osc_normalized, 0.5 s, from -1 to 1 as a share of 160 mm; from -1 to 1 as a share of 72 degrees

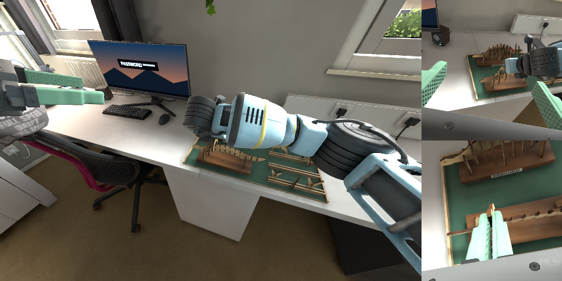R 650 -54 848, 58 -24 -78, -39 -92 0, 4. L 519 210 1083, 66 -66 -37, -71 -71 0, 110. Base. Camera 238 -7 1181, 76 -6 -65, -8 -100 0

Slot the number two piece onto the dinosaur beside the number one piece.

[-0.001, -0.007, -0.093, -0.007, 0.001, 0.000, 1.00, 0.000, 0.000, 0.000, 0.000, 0.000, 0.000, -1.00, 0.000, 0.000, 0.000]
